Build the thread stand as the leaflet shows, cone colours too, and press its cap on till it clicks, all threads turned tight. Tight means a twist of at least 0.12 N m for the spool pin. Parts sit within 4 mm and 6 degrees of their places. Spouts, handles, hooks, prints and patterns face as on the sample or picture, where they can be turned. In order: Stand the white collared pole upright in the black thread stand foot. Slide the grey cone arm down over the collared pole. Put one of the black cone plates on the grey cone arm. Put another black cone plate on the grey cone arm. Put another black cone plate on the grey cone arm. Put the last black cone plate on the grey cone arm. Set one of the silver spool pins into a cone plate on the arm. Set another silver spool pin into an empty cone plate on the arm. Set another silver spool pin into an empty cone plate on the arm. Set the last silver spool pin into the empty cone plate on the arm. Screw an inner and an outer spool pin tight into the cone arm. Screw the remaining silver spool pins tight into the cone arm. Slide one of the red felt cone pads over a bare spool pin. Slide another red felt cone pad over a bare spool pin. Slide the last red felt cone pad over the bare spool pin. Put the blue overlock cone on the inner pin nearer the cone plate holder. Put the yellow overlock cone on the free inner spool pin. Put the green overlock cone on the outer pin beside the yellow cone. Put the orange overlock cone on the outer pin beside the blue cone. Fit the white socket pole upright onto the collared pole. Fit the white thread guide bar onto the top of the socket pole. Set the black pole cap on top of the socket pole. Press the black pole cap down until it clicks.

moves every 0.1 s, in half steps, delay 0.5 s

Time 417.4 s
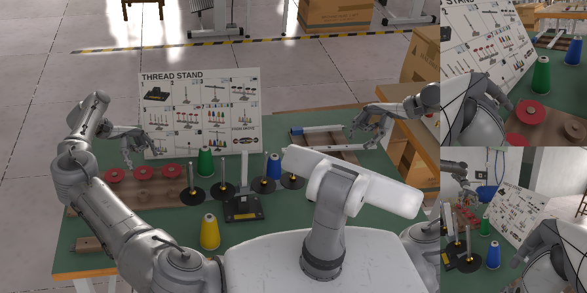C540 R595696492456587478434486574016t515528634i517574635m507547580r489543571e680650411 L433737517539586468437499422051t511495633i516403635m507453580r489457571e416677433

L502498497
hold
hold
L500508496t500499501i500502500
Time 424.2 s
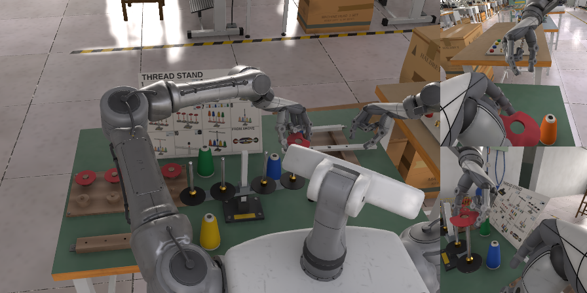C540 R595696492456587478434486574016t515528634i517574635m507547580r489543571e680650411 L550694487525587457415499448037t512487634i516414635m506453578r489457569e444641445

L497498498
L496498500
hold
hold
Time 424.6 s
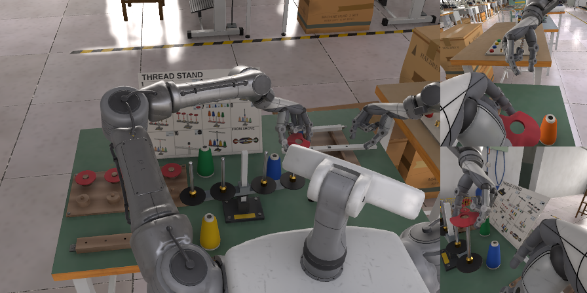C540 R595696492456587478434486574016t515528634i517574635m507547580r489543571e680651411 L550694487525587457415499448037t512487634i516414635m506453578r489457569e444641445

hold
L497510501
L498524503502500501500
L499534502
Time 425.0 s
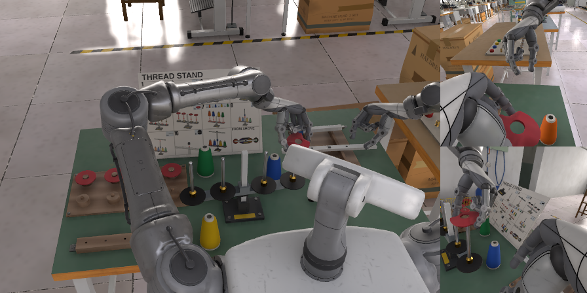C540 R595696492456587478434486574016t515528634i517574635m507547580r489543571e680651411 L550694487525587457415499448037t512487634i516414635m506453578r489457569e444642445

L500542500e506520509
L498558499e505530510
L498570499e505536510
L498574499
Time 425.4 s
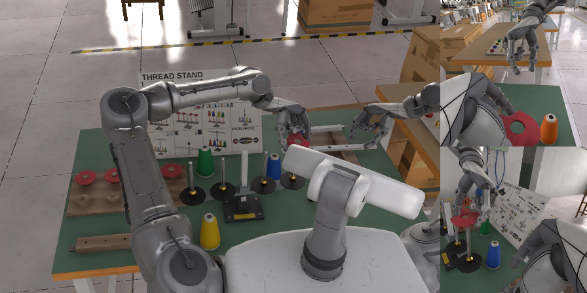C540 R595696492456587478434486574016t515528634i517574635m507547580r489543571e680651411 L549696488525587458415499448037t512487634i516414635m506453578r489457569e444643446

L498572499
L499562497
L499552497
L497538498
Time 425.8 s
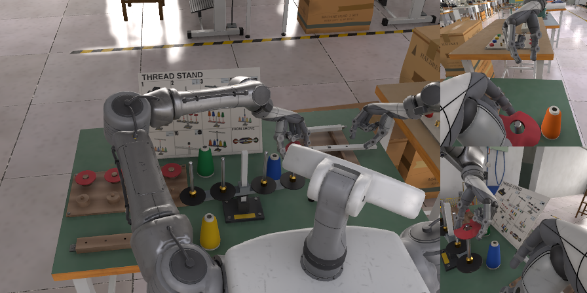C540 R595696492456587478434486574016t515528634i517574635m507547580r489543571e680650411 L550707488525587458415499448037t512487634i516414635m506453578r489457569e445648447

L497524498e505512503
L499512497
L499504497
hold
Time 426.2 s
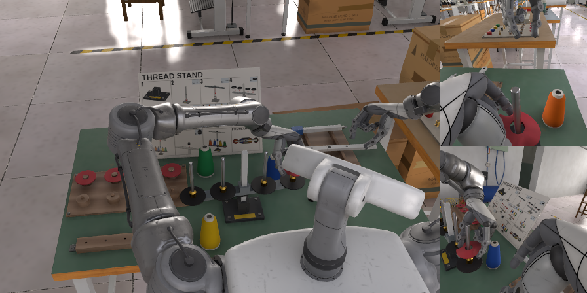C540 R595696492456587478434486574016t515528634i517574635m507547580r489543571e680650411 L550722489525587458415499448037t512487634i516414635m506453578r489457569e445657449

hold
hold
Lt500502500i500497500
Lt499506500i500492500m500500501r500500501
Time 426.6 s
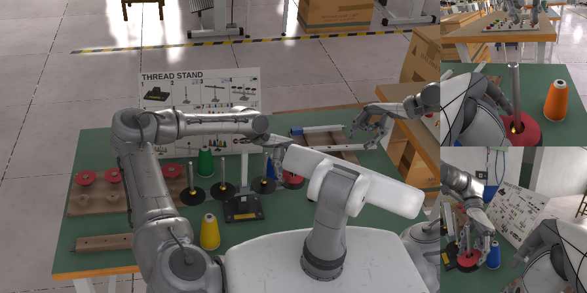C540 R595696492456587478434486574016t515528634i517574635m507547580r489543571e680650411 L550727489525587458415499448037t512487634i516414635m506453578r489457569e446658449

Lt499508500i500489500m500500502r500500502
hold
hold
L497494501
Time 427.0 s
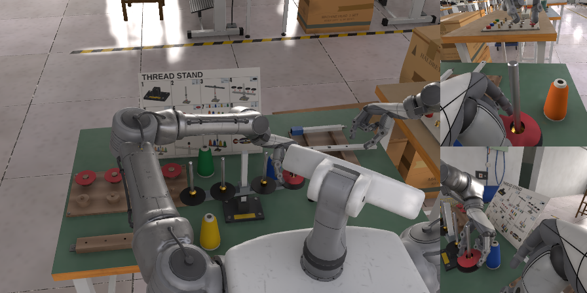C540 R595696492456587478434486574016t515528634i517574635m507547580r489543571e680650411 L550727489525587458415499448037t512487634i516414635m506453578r489457569e446658449

L488480512t500501500i500499500
L474464524
L447464536
L424472540500498500500
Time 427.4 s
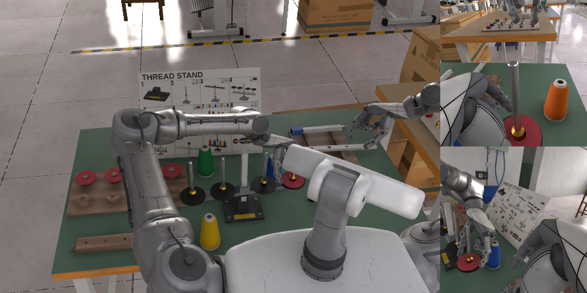C540 R595696492456587478434486574016t515528634i517574635m507547580r489543571e680650411 L550727489525587458415499448050t511495634i516403635m506453580r489457571e446658449

L403486539e460514485
L391496536500498500500e457516483
L387502534500496500500e456516480
L388502532500496500500
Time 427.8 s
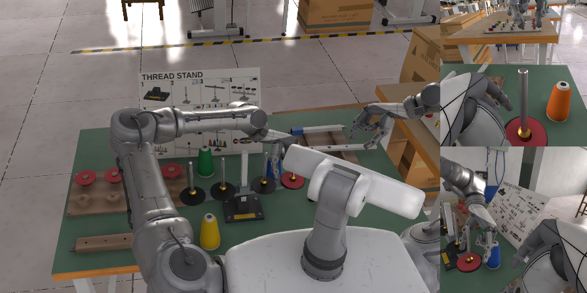C540 R595696492456587478434486574016t515528634i517574635m507547580r489543571e680650411 L546722493525587458415499448052t511496634i516402635m506453580r489457571e443658448

L388502529500496500500
L386500528500494500500
L386498528500492500500e472514485
L387498527500492500500e478508486
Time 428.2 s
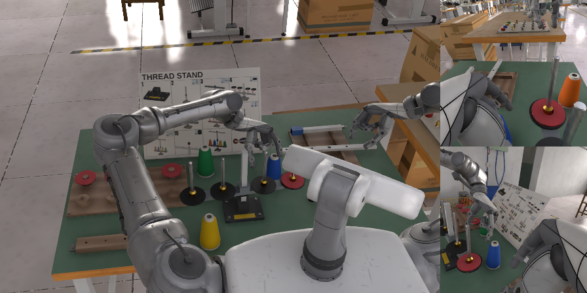C540 R595696492456587478434486574016t515528634i517574635m507547580r489543571e680650411 L525720501526587459416499446052t511496634i516402635m506453580r489457571e432661444

L386498528500494500500e486512492
L386502528497494501500e498514496
L392510527497492501500e503520502
L399520527499492502500e511526509
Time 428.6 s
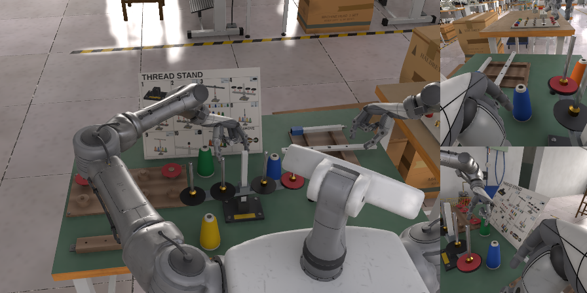C540 R595696492456587478434486574016t515528634i517574635m507547580r489543571e680651411 L500720508528587460418500442052t511496634i516402635m506453580r489457571e423664439

L406540522499494502500e523532516
L423560518499494502500e533540523
L450570512
L476572504
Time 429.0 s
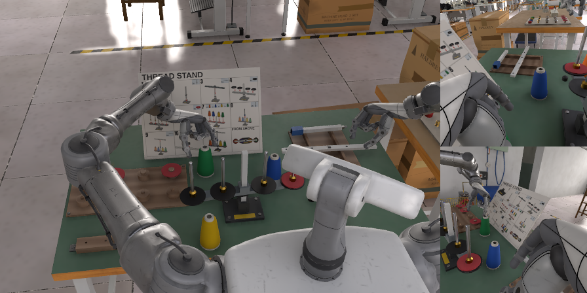C540 R595697492456587478434486574016t515528634i517574635m507547580r489543571e680651411 L476721515531587461422500438052t511496634i516402635m506453580r489457571e420667437

L493560500
L498542499
L500522496
L500508496
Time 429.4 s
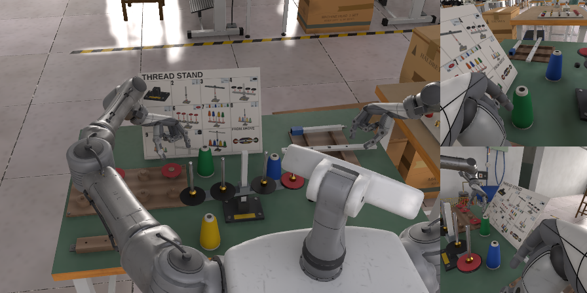C540 R595696492456587478434486574016t515528634i517574635m507547580r489543571e680650411 L457731520533586462425499434052t511496634i516402635m506453580r489457571e425674439

hold
hold
L502498497
hold
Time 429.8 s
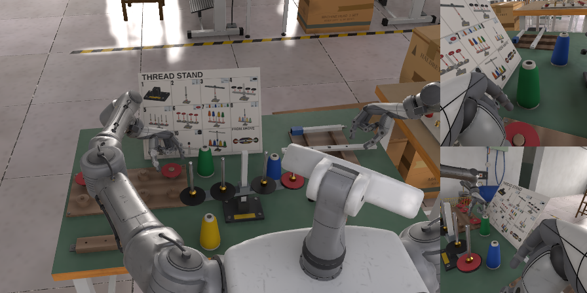C540 R595696492456587478434486574016t515528634i517574635m507547580r489543571e680650411 L455743521532586461425499434052t511496634i516402635m506453580r489457571e428681441

hold
hold
hold
L501498494
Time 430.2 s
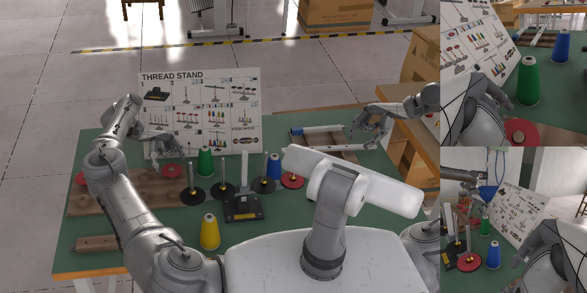C540 R595696492456587478434486574016t515528634i517574635m507547580r489543571e680650411 L455743521532587462425498434052t511496634i516402635m506453580r489457571e428681441

hold
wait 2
L500508496t500498500i500502500
L499518494t500499500m500500499r500500499
L499520494501498498500t500500499i500501500m501500500r500500501
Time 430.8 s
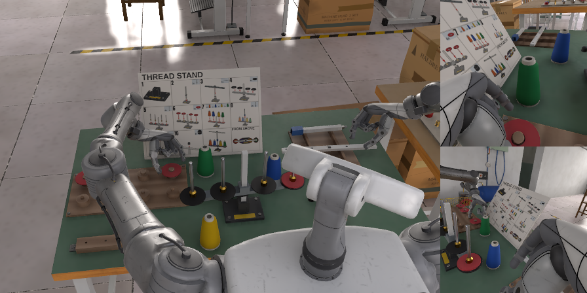C540 R595696492456587478434486574016t515528634i517574635m507547580r489543571e680650411 L455743520532587462425498434052t511496634i516402635m506453580r489457571e428681441

L499516494t500499500i500502500r500500501
Lm500500499r500500499
Li500501500m499500500r500500499
L499498497i500499500
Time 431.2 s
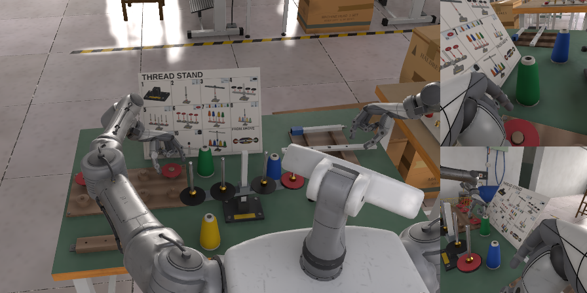C540 R595696492456587478434486574016t515528634i517574635m507547580r489543571e680650411 L456745520532587462425498434051t511495634i516403635m506453580r489457571e428682441

Lm500500501r500500501
hold
Li500502500
Lt501496500i500505500
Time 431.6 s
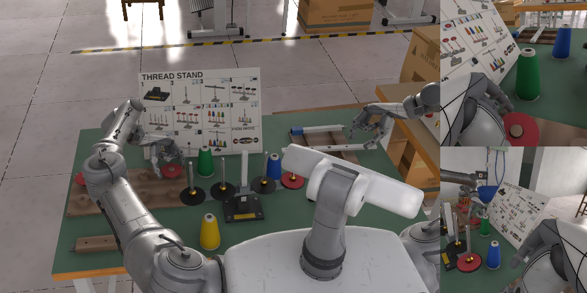C540 R595696492456587478434486574016t515528634i517574635m507547580r489543571e680650411 L455748520533587462425499433049t511494634i516405635m507453579r489456571e428683441

Li500505500
Li500505500
Lt501497500i500504500
Lt501497500
L500498496
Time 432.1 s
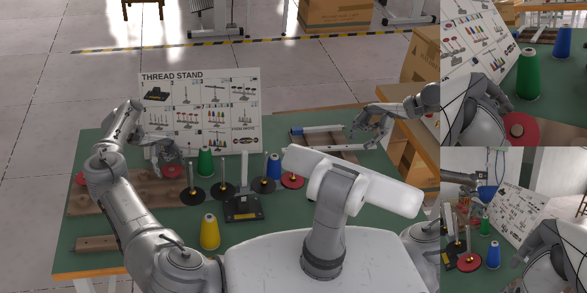C540 R595696492456587478434486574016t515528634i517574635m507547580r489543571e680650411 L455748520533587462425499433048t511494634i516405635m507453580r489457571e428684441

L500500496t500497500
Lt500501500i500501500
L500500496t500501500i500502500m500500499r500500499
L500500496i500501500m500500501r500501500
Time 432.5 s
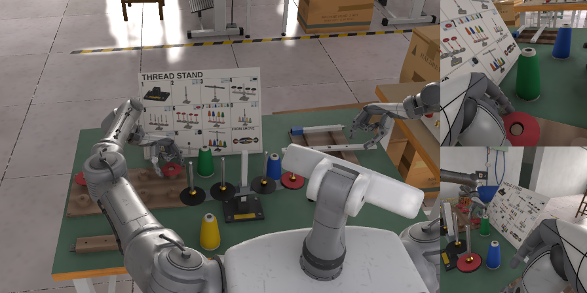C540 R595696492456587478434486574016t515528634i517574635m507547580r489543571e680650411 L455748520533587462425499433041t512489634i516412635m507453580r489457571e428684441

Lt500501500r500500501
Lt500499500i500501500m500500499r500500499
hold
Lm500500498
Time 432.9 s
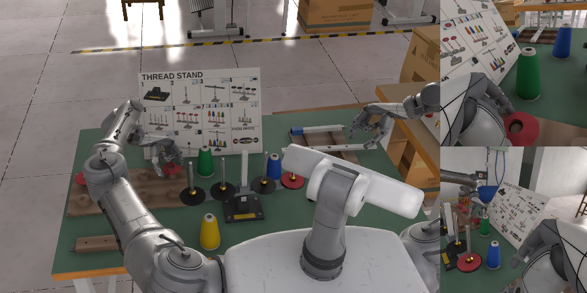C540 R595696492456587478434486574016t515528634i517574635m507547580r489543571e680650411 L455748520533587462425499433039t512488634i516413635m507453580r489457571e428684441

L500494496499502502500i500499500m500500501r500500501
L501470494t500501500
L508444491500504500500t499500500i500501500m500500501r500499500e489466498
L529422480500512500500m500500499r500500499e484452495
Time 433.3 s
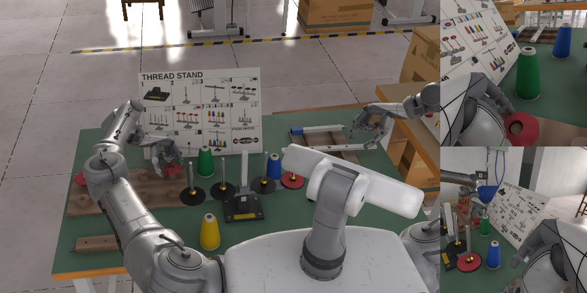C540 R595696492456587478434486574016t515528634i517574635m507547580r489543571e680650411 L455748520533587462425499433039t512488634i516414635m507453580r489457571e429684441

L555416468499522502500m500500498r500500498e489452495
L575418459499530502500e501456503
L585424458499534502500e515462514
L590428461500538500500m500500499e532466517
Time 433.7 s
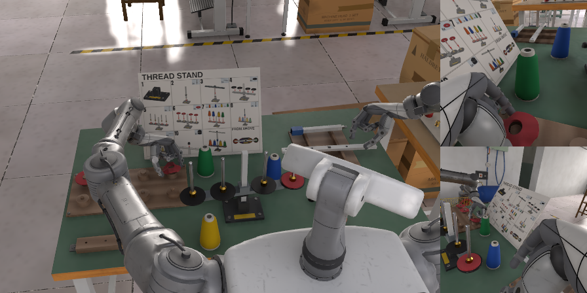C540 R595697492456587478434486574016t515528634i517574635m507547580r489543571e680650411 L456745520532587461425498434039t512488634i516413635m507453580r489457571e426680440

L593426463501540498500
L594426466499540497500
L593422468499540497500t500499500
L593424468499538497500i500498500m500500503r500500502e570466531
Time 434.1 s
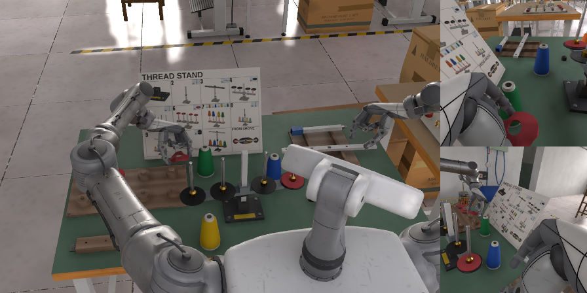C540 R595696492456587478434486574016t515528634i517574635m507547580r489543571e680651411 L468728513523587456414497449038t512488634i516415635m507453578r489456569e424669439

L593426463501538498500i500500499m500500502
L591430455501538498500m500500501r500500501
L590436450498536499500i500501500m500500499r500500499
L586448445498534499500e562474517
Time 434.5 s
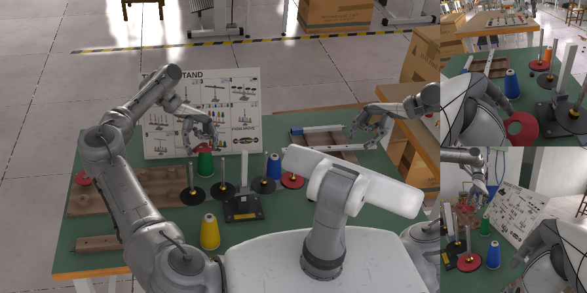C540 R595696492456587478434486574016t515528634i517574635m507547580r489543571e680650411 L488712506510587452403498476038t512488634i516415635m507453578r489456569e433662444

L582460443498532499500m500500499
L572476444500528500500m500500499r500500499
L562492449499524502500
L541514464498516499500
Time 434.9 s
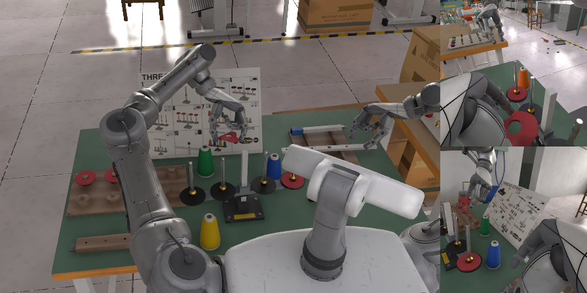C540 R595696492456587478434486574016t515528634i517574635m507547580r489543571e680651411 L507697498497588452400498504038t512488634i516415635m507453579r489457571e446655449

L519526481498508499500
L505522491
hold
hold
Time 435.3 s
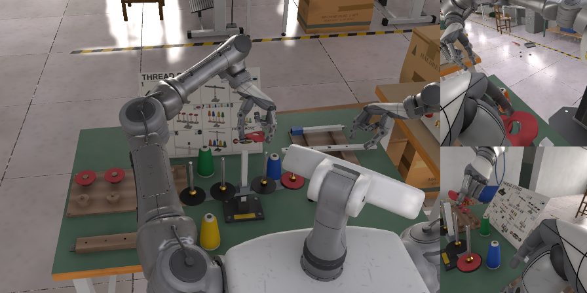C540 R595696492456587478434486574016t515528634i517574635m507547580r489543571e680650411 L524690486485587454404498527038t512488634i516414635m507453578r489457569e456652452

hold
hold
L497500498
L496500500
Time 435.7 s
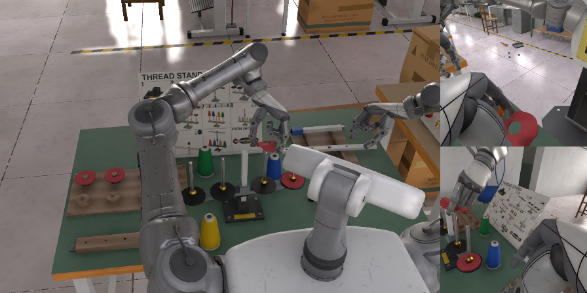C540 R595696492456587478434486574016t515528634i517574635m507547580r489543571e680650411 L529694483482587454405498532038t512488634i516414635m507453578r489457569e457654452

hold
hold
hold
L498510496
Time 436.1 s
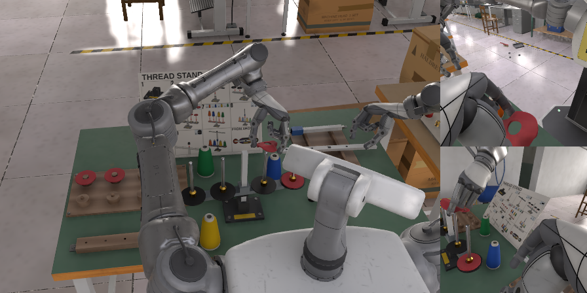C540 R595696492456587478434486574016t515528634i517574635m507547580r489543571e680650411 L529694483482587454405498532038t512488634i516414635m507453578r489457569e457654452

L497522493503500499500e497508501
L498534496e499514502
L498544496e501522503
L499558497
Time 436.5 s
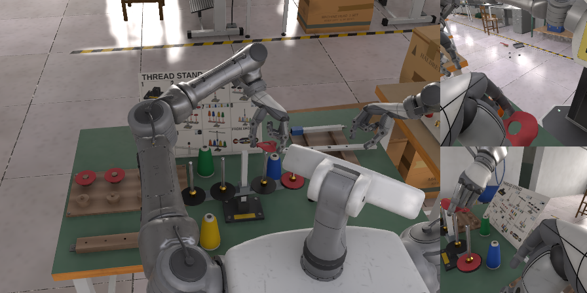C540 R595696492456587478434486574016t515528634i517574635m507547580r489543571e680650411 L528694483483587454405498532038t512488634i516414635m507453578r489457569e457655452

L498570499
L498574499
L498572499e509540505
L499562497
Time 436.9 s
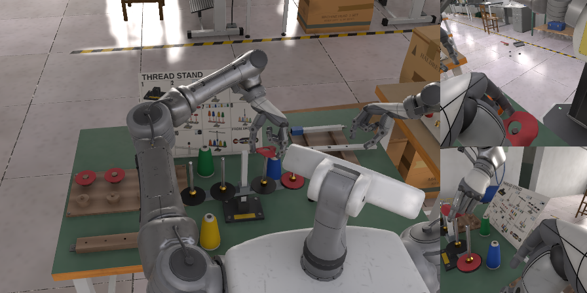C540 R595696492456587478434486574016t515528634i517574635m507547580r489543571e680650411 L528701483483587454405498532038t512488634i516414635m507453578r489457569e456657452

L498550496
L497538498
L498526499
L499512497
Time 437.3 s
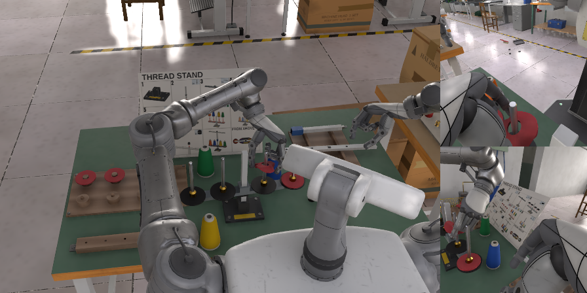C540 R595696492456587478434486574016t515528634i517574635m507547580r489543571e680650411 L528717483483587454405498532038t512488634i516414635m507453578r489457569e456666453

L499504497
hold
hold
hold
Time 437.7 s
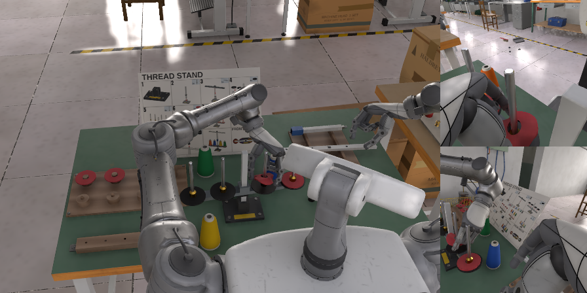C540 R595696492456587478434486574016t515528634i517574635m507547580r489543571e680650411 L528726483483587454405498532038t512488634i516414635m507453578r489457569e456672453

Lt500501500i500499500
Lt499504500i500495500m500500501r500500501
Lt499507500i500490500m500500502r500500502
Lt499507500i500489500
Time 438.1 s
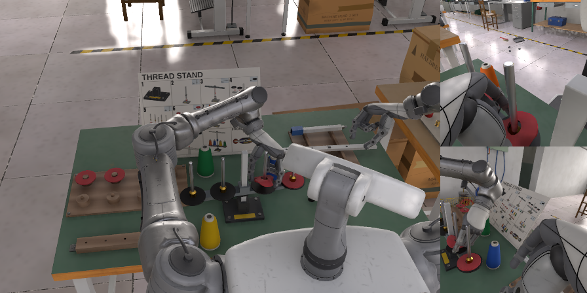C540 R595696492456587478434486574016t515528634i517574635m507547580r489543571e680650411 L528727483483587454405498532038t512488634i516414635m507453578r489457569e456672453

Li500493500
hold
L499486506
L498468522500498500500
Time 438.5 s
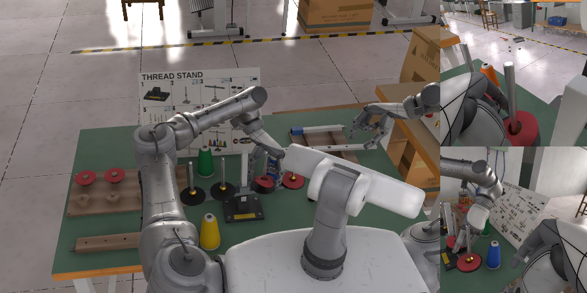C540 R595696492456587478434486574016t515528634i517574635m507547580r489543571e680650411 L528727483483587454405498532044t512491634i516409635m507453579r489457570e456672453

L478460536500488500500
L441468541499474502500e473482495
L408482539497462501500e435488483
L389496535497456501500e418494477
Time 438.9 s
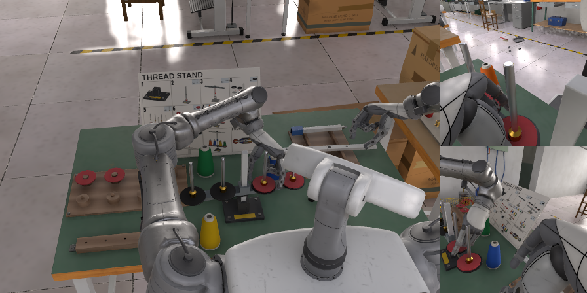C540 R595696492456587478434486574016t515528634i517574635m507547580r489543571e680650411 L528726484483587454405498532052t511495634i516402635m507453580r489457571e457672453

L382506528497454501500e410498468
L382510524497454501500
L381512521497454501500
L378512519497454501500
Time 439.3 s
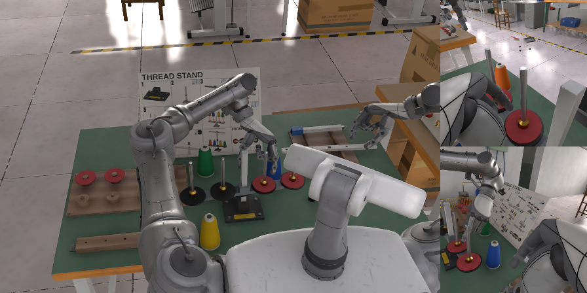C540 R595696492456587478434486574016t515528634i517574635m507547580r489543571e680650411 L518720493490587451401497515052t511496634i516402635m507453580r489457571e451668452

L377512516497454501500e427500450
L378512514498454499500e433498449
L379510513498454499500e439500451
L378510511498452499500e443502448
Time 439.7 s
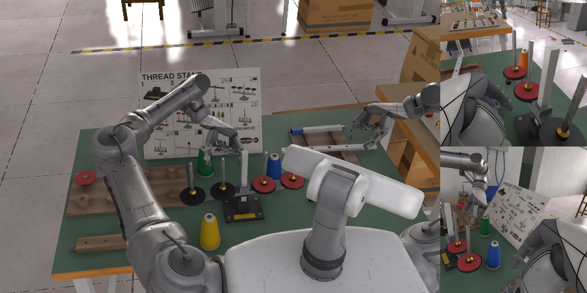C540 R595696492456587478434486574016t515528634i517574635m507547580r489543571e680651411 L493722498508585449402497480052t511496634i516402635m507453580r489457571e430668443

L379510510498452499500e449502450
L380510508498452499500e454502453
L380508508498452499500e460502454
L378510507501452498500e464502456
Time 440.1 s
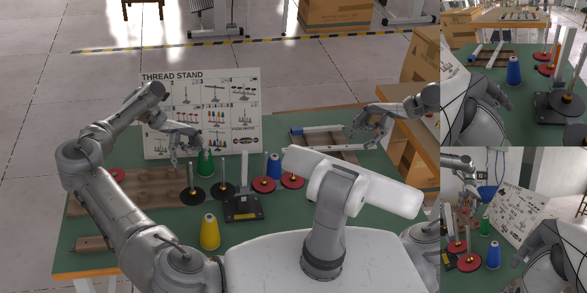C540 R595696492456587478434486574016t515528634i517574635m507547580r489543571e680650411 L467725502526584453415497448052t511496634i516402635m507453580r489457571e414668431

L380510508501454498500
L380508508499454497500
L383510510499454497500
L383512510501454498500e488510481
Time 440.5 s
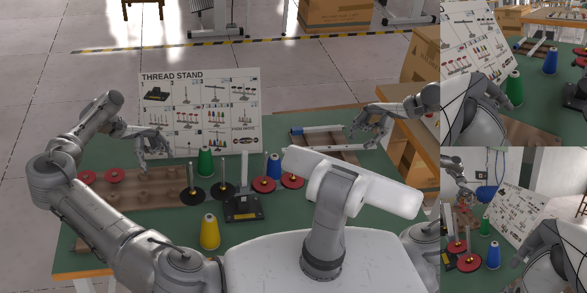C540 R595696492456587478434486574016t515528634i517574635m507547580r489543571e680650411 L442727505542583464439496421052t511496634i516402635m507453580r489457571e403668420

L384516508501454498500e490510489
L391520508501456498500e495514497
L406530508500460500500
L425538508500468500500
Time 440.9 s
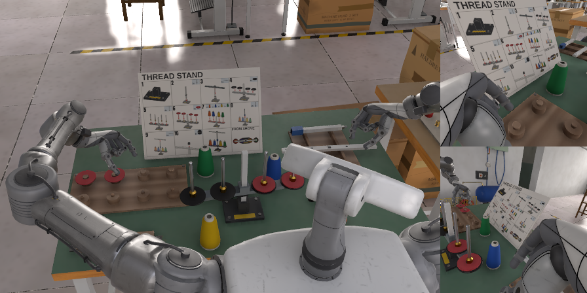C540 R595696492456587478434486574016t515528634i517574635m507547580r489543571e680650411 L416729508554582480470497405052t511496634i516402635m507453580r489457571e397669412

L452542506502480501500
L482544503502492501500e512538512
L498532499e509532508
L504516498
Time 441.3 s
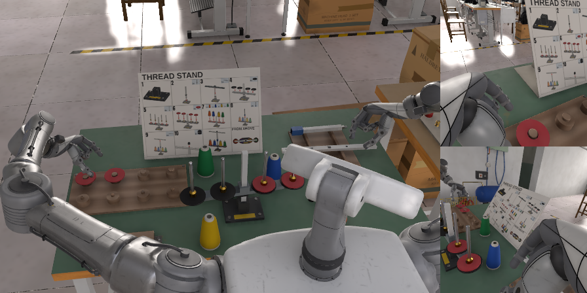C540 R595696492457587478434486574016t515528634i517574635m507547580r489543571e680650411 L392734511559581499502497400052t511496634i516402635m507453580r489457571e395672409

hold
hold
hold
hold
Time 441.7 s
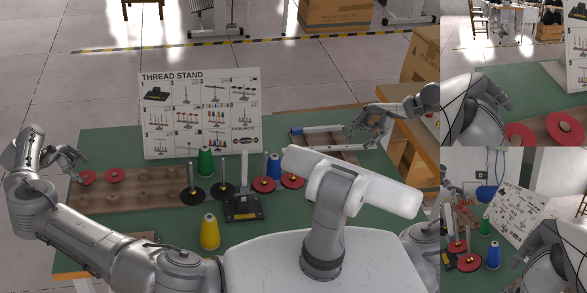C540 R595696492457587478434486574016t515528634i517574635m507547580r489543571e680651411 L385743512559581505511498401052t511496634i516402635m507453580r489457571e397679411

hold
L504496498
L506496499
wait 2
L502498497
